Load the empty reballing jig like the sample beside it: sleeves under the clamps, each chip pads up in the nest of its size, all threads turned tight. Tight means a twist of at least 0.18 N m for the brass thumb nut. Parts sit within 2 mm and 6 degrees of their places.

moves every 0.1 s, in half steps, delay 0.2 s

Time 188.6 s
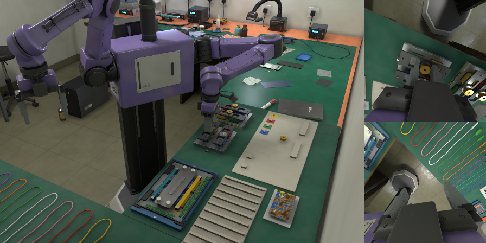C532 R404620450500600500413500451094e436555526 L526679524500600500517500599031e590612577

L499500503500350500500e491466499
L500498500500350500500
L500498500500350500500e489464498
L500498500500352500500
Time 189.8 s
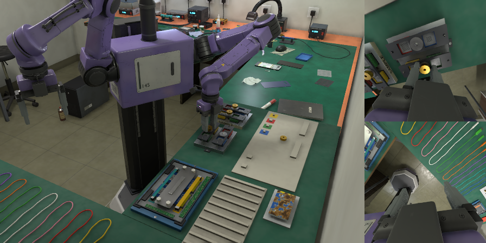C532 R404621450500600500413500451094e436555526 L526679524500600500424500435031e584593576

hold
hold
hold
hold
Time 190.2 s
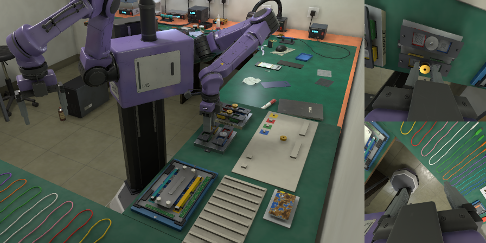C532 R403621450500600500413500451094e437555526 L526679524500600500461500408031e581587576

L500500500500502500485
hold
hold
hold
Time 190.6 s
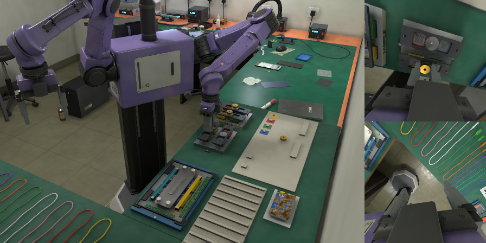C532 R404620450500600500413500451094e436555526 L526679524500600500461500408025e581587576

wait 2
L500500500500544500500
L500500500500588500500e518530502
L500500500500626500500
L500500500500640500500e527550503
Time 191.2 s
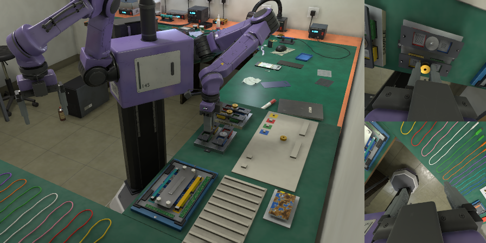C532 R404620450500600500413500451094e436555526 L526679524500600500457500410024e581588576

L500500500500644500490
L499500498500646500500e522550501
L499500498501646502500
L499500498501646502500e518546502
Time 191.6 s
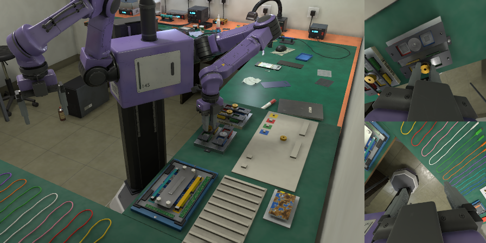C532 R404620450500600500413500451094e436555526 L526679524500600500408501460023e585594577

L499500498501646502500
L497500499500646500500e516544503
L497500499500646500500
L497500499501646502500
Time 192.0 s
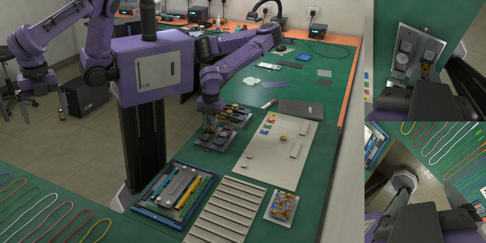C532 R404620450500600500413500451094e436555526 L526679524500600500407500538023e587601577

L497500499501646502500e509540501
L497500499501646502500
L496500500501646502500e509542501
L496500500501646502500
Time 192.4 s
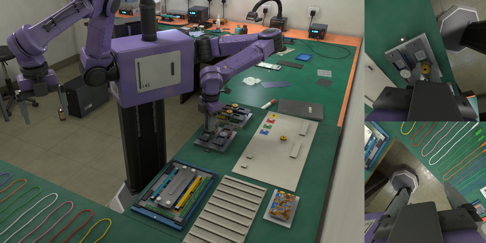C532 R404620450500600500413500451094e436555526 L527679524501600500462500593023e589607577

L496500501500646500500e507538502
L496500501500646500500
L496500501500648500500e505538502
L496500501500648500500
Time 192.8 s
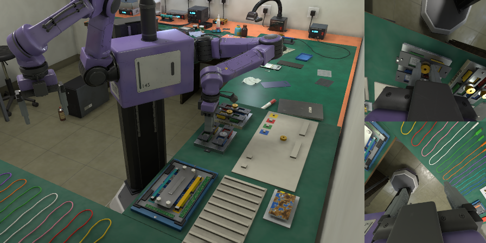C532 R404620450500600500413500451094e436554526 L527679524500600500540500592023e590613577

L496500501500648500500e502538499
L496500501500646500500
L499500503502646499500e502536499
L499500503502638499500
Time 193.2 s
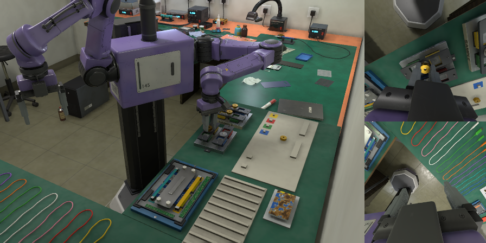C532 R404621450500600500413500451094e436555526 L526679524500600500594500534023e591619577

L499500503502602499500
L499500503500560500500
hold
hold
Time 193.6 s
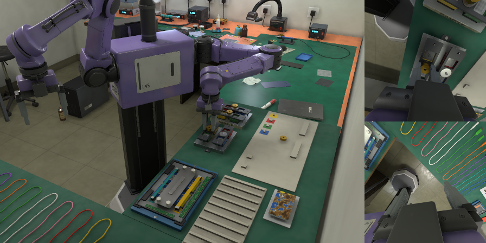C532 R403621450500600500413500451094e436555526 L526679524500600500593500463023e591624577

hold
hold
L499500503500504500513
hold
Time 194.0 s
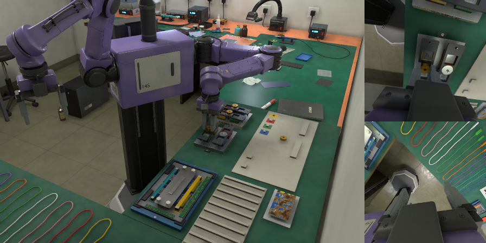C532 R404621450500600500413500451094e436555526 L526679524500600500588500453023e591624578

L500498500
hold
L506486498500492500500
L515462499500480500500e501480508
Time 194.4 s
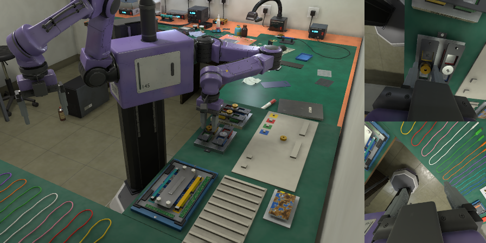C532 R404621450500600500413500451094e436555526 L526679524500600500588500452036e591624578

L542448497500458500500e507470530
L578450497500432500500e513470557
L611470495500412500500
L632492494500400500500
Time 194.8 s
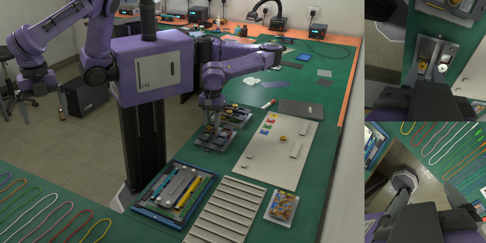C532 R403620450500600500413500451094e436555526 L529673524500600500593500464036e592622579

L640508493500398500500
L642518492500396500500
L642522492500396500500e504512563
L642522492500396500500
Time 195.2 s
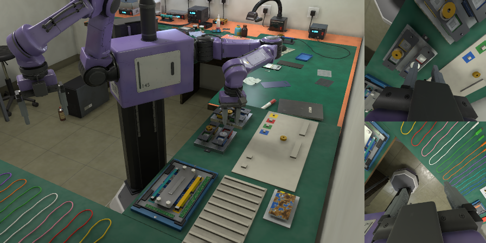C532 R404620450500600500413500451094e436554526 L550672523500600500599500516036e594619592

L645524494502396499500
L645524494502396499500
L642524492501398497500
L638524494499400498500
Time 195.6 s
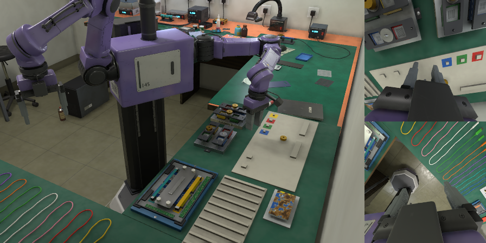C532 R404621450500600500413500451094e437554526 L572675522499600500574500567036e595620602

L624524495499410498500
L603524496499424498500
L571520495499446498500
L539514496499468498500
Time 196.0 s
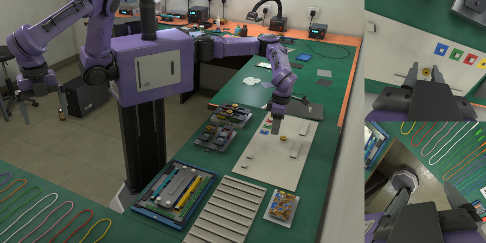C532 R404621450500600500413500451094e437554526 L594679521499600500529500596036e594620604

Le500508500
L506502500
hold
hold
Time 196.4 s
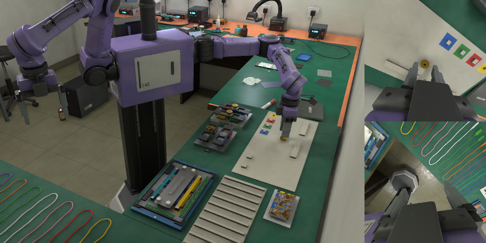C532 R404621450500600500413500451094e437554526 L600681520500600500510500599036e595621604

L499516498
L497530499
L497540499
L497536499
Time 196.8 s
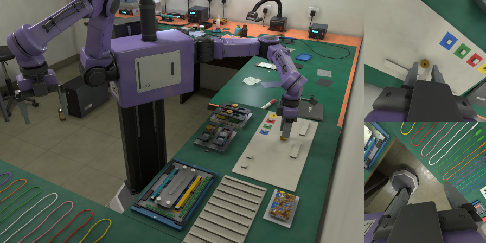C532 R404620450500600500413500451094e436555526 L601682520500600500510500599036e595621604

L500526500
hold
L500506500
hold
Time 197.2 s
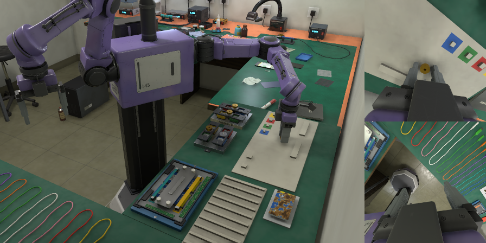C532 R404620450500600500413500451094e436555526 L600688520500600500510500599036e595623603

hold
L500500500500500500480
hold
hold
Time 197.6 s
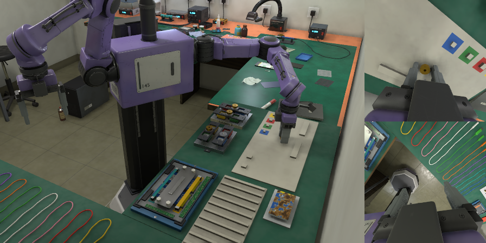C532 R404621450500600500413500451094e436555526 L601688520500600500510500599036e595623603

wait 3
L482484498500488500490
L461470497500474500500
L427460497500456500500
L399460497500442500500
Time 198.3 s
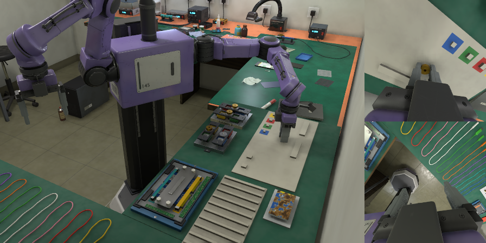C532 R404621450500600500413500451094e436555526 L600688520500600500509500600023e595623603

L379466496500432500500e500484489
L372470494501428502500e500486477
L368476493501426502500e499486464
L368476493501426502500
